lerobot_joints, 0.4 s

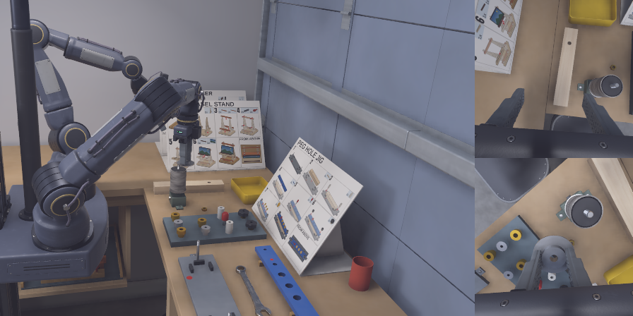R joints -18 49 42 79 -43 82 -83, 425 85 196, 0 0 -100, 50 87 0, 31. L joints 23 -18 18 122 -18 47 4, 363 291 254, 45 4 -89, 8 -100 -1, 78. Torso joints 556. Base. Camera 181 -1379 747, 26 90 -34, 97 -25 7
{"right_j1.pos": -18.1, "right_j2.pos": 49.4, "right_j3.pos": 41.8, "right_j4.pos": 79.4, "right_j5.pos": -42.7, "right_j6.pos": 82.3, "right_j7.pos": -82.7, "right_grip.pos": 28, "left_j1.pos": 22.8, "left_j2.pos": -18.2, "left_j3.pos": 18.0, "left_j4.pos": 122.5, "left_j5.pos": -17.6, "left_j6.pos": 46.7, "left_j7.pos": 4.5, "left_grip.pos": 71, "t1.pos": 555.9, "forward.pos": 0.0, "left.pos": 0.0, "turn_left.pos": 0.0}

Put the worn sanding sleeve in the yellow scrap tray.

{"right_j1.pos": -5.0, "right_j2.pos": 40.1, "right_j3.pos": 42.7, "right_j4.pos": 88.7, "right_j5.pos": -41.0, "right_j6.pos": 79.6, "right_j7.pos": -91.6, "right_grip.pos": 0, "left_j1.pos": 29.5, "left_j2.pos": -4.8, "left_j3.pos": 43.9, "left_j4.pos": 131.1, "left_j5.pos": -44.4, "left_j6.pos": 36.7, "left_j7.pos": 49.6, "left_grip.pos": 71, "t1.pos": 556.0, "forward.pos": -0.1, "left.pos": 0.2, "turn_left.pos": 0.0}
